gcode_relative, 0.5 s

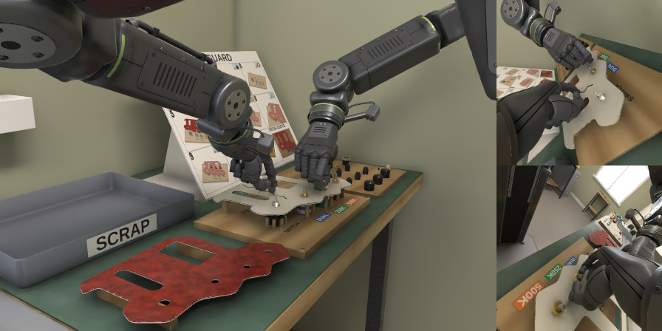R 448 -75 29, -3 4 -100, -51 86 5, 6, tips 15 27 90, 15 54 91, 6 37 58, -8 34 52, -18 33 47. L 474 59 35, 14 0 -99, -38 92 -5, 0, tips 27 -66 80, 24 -92 102, 5 -33 54, -8 -32 50, -19 -32 46. Base. Camera -68 461 273, 78 -57 -26, -59 -81 1

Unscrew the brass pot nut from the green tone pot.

T1 G91 G1 X0.3 Y-0.3 Z0.2 A0.0 B-0.4 C-12.5 S0.4
T1 M100 (thumb) 0.9 8.7 -2.8
T1 M100 (index) 0.9 -7.6 -2.0
T1 M100 (middle) -0.8 -0.4 1.2
T1 M100 (ring) 0.1 -0.2 0.0
T1 M100 (little) 0.8 -0.2 0.5
T2 G91 G1 X-0.1 Y-0.3 Z0.0 A0.0 B0.0 C0.0 S0.3
T2 M100 (index) -0.4 1.6 -0.3
